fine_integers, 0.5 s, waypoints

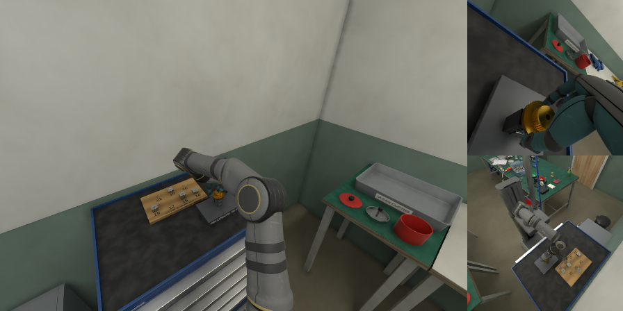R 491 -158 85, 1 1 -100, -37 -93 -2, 29, tips 14 10 105, 13 66 106, 6 37 53. Base. Camera 14 106 605, 69 -49 -53, -58 -82 0
49059,-15791,8474,-30694,5881,-183,2864,1403,1039,10480,1316,6584,10551,555,3741,5306,0,0,0

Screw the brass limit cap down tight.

48811,-15664,8702,-28043,14311,-65,1364,1531,2359,10335,1379,5262,10334,556,3696,5331,14,-4,-1
